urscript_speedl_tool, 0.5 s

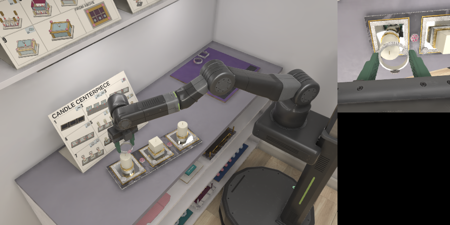R -185 946 808, 0 100 0, 80 0 61, 54. Base. Camera 1107, 0 68 73, 100 1 0

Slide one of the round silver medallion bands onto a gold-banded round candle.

speedl(in_tool([-0.011, -0.019, 0.015, -0.01, 0.00, 0.01]), a=5)
rq_move(154)
set_base([0.000, 0.000, 0.000])
